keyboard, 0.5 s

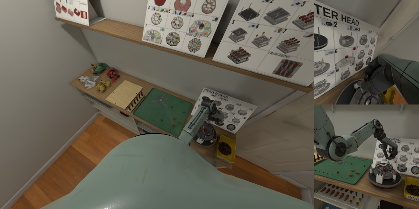R 452 790 391, 0 100 0, 100 0 -5, 6, tips 19 43 148, 30 69 150, 7 68 149, -13 52 67. Base. Camera 1807, 0 83 56, 100 0 0

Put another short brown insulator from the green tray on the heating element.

> a1 f9 x6
